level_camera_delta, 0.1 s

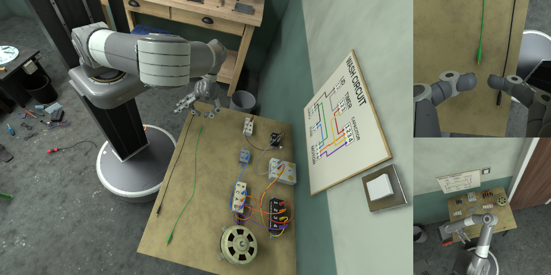R 53 694 566, -9 93 -37, -99 -5 12, 14, tips 0 -20 158, 30 122 159, 0 18 160, -30 125 157. Base. Camera 760, 9 84 54, 99 -11 0

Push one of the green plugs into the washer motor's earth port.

R500504495503500501500t500501499i500503497m500501500r500500500 B500500500
